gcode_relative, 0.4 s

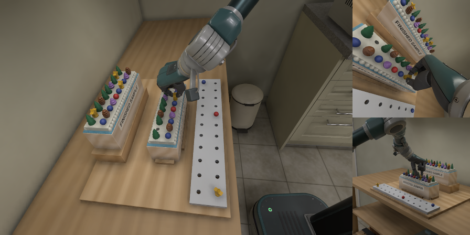R 588 -291 137, -7 -33 -94, 97 -24 1, 0, tips 15 36 124, 16 56 126, 6 45 62, -10 42 56, -22 42 51. Camera 549 145 518, 7 -66 -75, -100 1 -10

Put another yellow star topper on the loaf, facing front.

G91 G1 X0.1 Y-0.1 Z-1.4
M100 (thumb) -0.1 -4.9 2.0
M100 (index) -0.6 4.1 2.3
M100 (ring) 0.4 1.1 0.2
